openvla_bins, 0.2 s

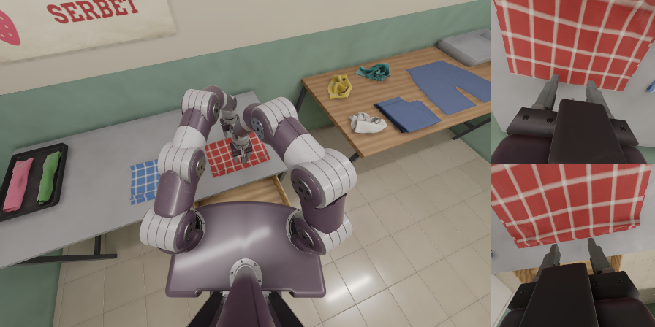R -21 -29 838, 0 46 89, 94 -30 16, 56. L -75 -157 901, 0 46 89, -94 30 -16, 56. Base. Head 0 62. Camera 1614, 0 -46 -89

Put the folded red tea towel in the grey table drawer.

128 128 128 128 128 128 151 128 128 128 128 128 128 151 135 132 126 128 128
